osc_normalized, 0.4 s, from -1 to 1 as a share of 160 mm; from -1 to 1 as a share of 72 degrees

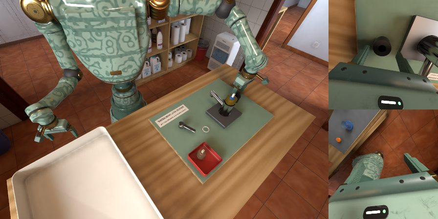R 362 -306 787, 0 0 -100, 0 -100 0, 110. L 299 656 915, -1 -1 -100, 44 -90 0, 76. Base. Camera 828 131 1505, -62 13 -78, 17 99 3

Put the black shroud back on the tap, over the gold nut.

[0.000, 0.000, 0.000, 0.000, 0.000, 0.000, -1.00, 0.000, 0.011, -0.077, 0.000, 0.000, 0.000, -0.37, 0.000, 0.000, 0.000]
